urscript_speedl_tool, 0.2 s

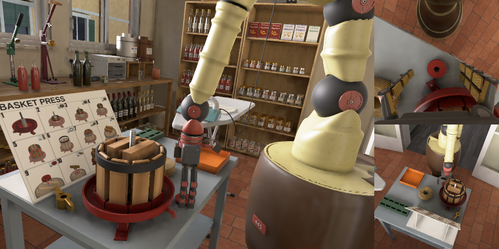R 40 431 680, 0 100 0, 6 0 -100, 124. Base. Camera 460, 3 29 96, 99 -11 0

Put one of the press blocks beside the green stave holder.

speedl(in_tool([0.000, -0.004, -0.153, 0.00, 0.00, 0.00]), a=5)
rq_move(15)
set_base([0.000, 0.000, 0.00])
